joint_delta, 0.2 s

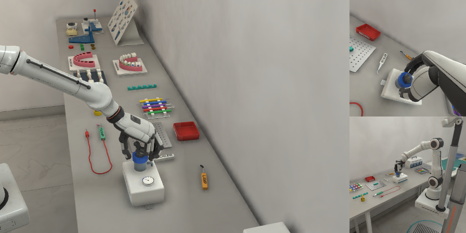R joints 13 2 121 -29 26 26, 595 -129 131, 0 1 -100, 89 -46 0, 61, tips 22 25 176, 34 108 178, 9 107 178, -14 57 94, -30 56 84. Torso joints 503. Base. Camera 40 -1182 1028, 47 71 -52, 84 -54 3

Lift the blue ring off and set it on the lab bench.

R465508490337575719499t500500500i500501500r500500500l499500500 B500500500
